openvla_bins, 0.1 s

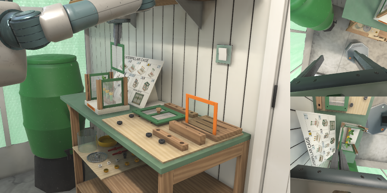R -156 -296 1424, -8 87 49, -86 19 -48, 5. L -772 -282 1471, 0 96 26, 86 14 -50, 128. Base. Camera 456, 0 -96 -26

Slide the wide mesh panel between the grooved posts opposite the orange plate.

128 130 129 128 128 128 0 128 128 128 128 128 128 255 128 128 128
